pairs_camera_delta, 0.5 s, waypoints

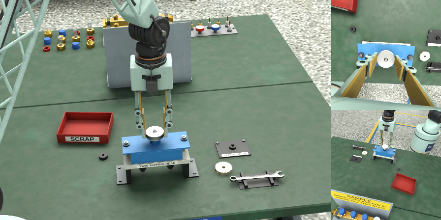R -33 57 1616, 3 83 56, 100 -4 1, 54. Base. Camera 1137, -3 -82 -57

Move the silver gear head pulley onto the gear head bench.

position x=-3 y=-46 z=-15 rotation rx=+0.4 ry=+6.1 rz=+4.2 grip=-10 | base forward=+0 left=+0 turn_left=+0.0
